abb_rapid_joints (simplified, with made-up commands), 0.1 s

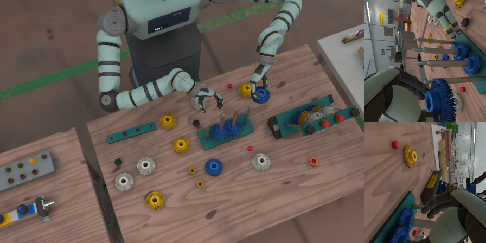R joints 74 40 -54 117 63 -73 12, 521 32 106, 59 1 -81, 7 100 6, 51, tips 13 8 104, 18 71 105, 3 74 105. L joints 74 83 -44 118 93 -58 -6, 573 218 210, 57 15 -81, -33 94 -6, 31, tips 13 -22 104, 17 -65 107, 4 -67 105. Torso joints 153. Base. Camera 1094 -308 1525, -37 13 -92, 37 93 -1
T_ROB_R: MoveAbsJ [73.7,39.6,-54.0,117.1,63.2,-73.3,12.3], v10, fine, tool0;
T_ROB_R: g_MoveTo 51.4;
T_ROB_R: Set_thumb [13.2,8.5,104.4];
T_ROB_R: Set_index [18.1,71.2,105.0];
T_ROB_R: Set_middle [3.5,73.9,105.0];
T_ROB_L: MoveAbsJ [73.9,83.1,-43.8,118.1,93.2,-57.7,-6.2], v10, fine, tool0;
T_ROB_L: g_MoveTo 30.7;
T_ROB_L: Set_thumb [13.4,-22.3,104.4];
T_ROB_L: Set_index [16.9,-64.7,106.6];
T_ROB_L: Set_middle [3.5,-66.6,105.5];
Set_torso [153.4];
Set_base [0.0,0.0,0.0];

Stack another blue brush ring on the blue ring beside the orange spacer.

T_ROB_R: MoveAbsJ [74.5,48.5,-50.7,117.1,75.9,-65.4,-3.0], v400, fine, tool0;
T_ROB_R: g_MoveTo 50.7;
T_ROB_R: Set_thumb [13.3,8.0,104.4];
T_ROB_R: Set_middle [3.4,72.1,105.0];
T_ROB_L: MoveAbsJ [81.6,77.4,-44.7,114.2,98.3,-64.3,-5.9], v400, fine, tool0;
T_ROB_L: g_MoveTo 16.3;
T_ROB_L: Set_thumb [14.6,-34.4,101.0];
T_ROB_L: Set_index [16.6,-52.2,104.7];
T_ROB_L: Set_middle [3.5,-66.4,105.4];
